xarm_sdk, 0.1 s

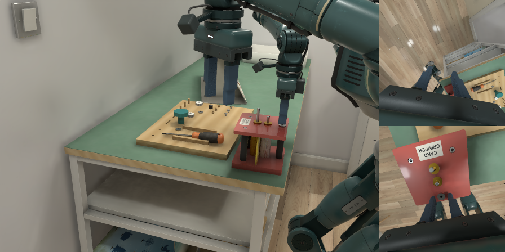R 280 6 942, 0 0 -100, -9 -100 0, 29. L 423 345 1105, 0 -1 -100, 69 -73 0, 46. Base. Camera 351 989 1310, 18 -90 -39, -98 -20 1
right.set_servo_cartesian([279.6, 6.0, 941.9, -179.9, 0.0, -5.4])
right.set_gripper_position(222)
left.set_servo_cartesian([422.9, 345.2, 1104.9, 179.7, 0.2, 43.4])
left.set_gripper_position(358)
base.move(0.0, 0.0, 0.0)

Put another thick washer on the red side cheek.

right.set_servo_cartesian([298.3, -14.1, 966.9, -179.9, 0.0, -5.4])
left.set_servo_cartesian([423.0, 345.0, 1104.8, 179.7, 0.2, 43.4])
base.move(0.0, 0.1, 0.0)
